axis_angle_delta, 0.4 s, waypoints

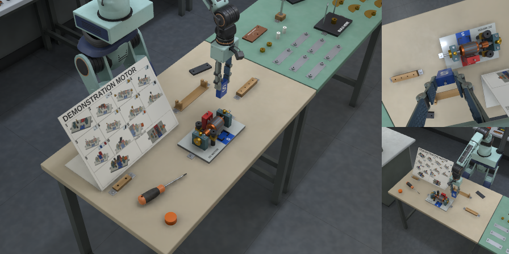R 603 -18 169, 0 0 -100, 0 -100 0, 43. Base. Camera 1361 -1180 1301, -44 56 -71, 79 62 0

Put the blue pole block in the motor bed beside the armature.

position: 0.0 -0.1 0.1; rotation: 0.85 0.53 0.00 0.5; gripper: 3.4
base: 4.6 -5.4 0.0
